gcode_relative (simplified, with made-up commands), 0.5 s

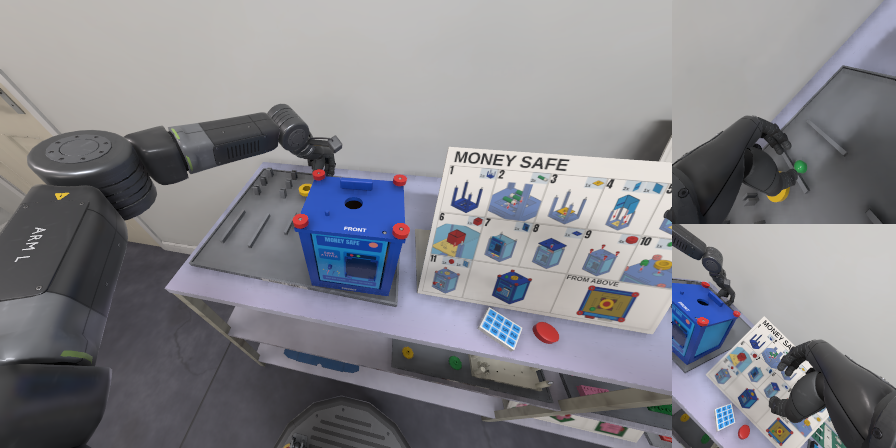R 323 -257 323, 25 7 -97, 93 25 26, 40, tips 15 19 124, 24 74 126, 6 74 125, -10 40 66, -21 39 59. L 690 174 72, 0 0 -100, -97 25 0, 30, tips 15 -24 124, 24 -69 125, 6 -69 125, -10 -41 66, -22 -39 59. Base. Head 12 38. Camera 155 16 469, 67 16 -73, 20 -98 -3

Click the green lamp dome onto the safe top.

T2 G91 G1 X-0.1 Y-0.2 Z-4.2 A0.0 B0.0 C0.0 S30.0
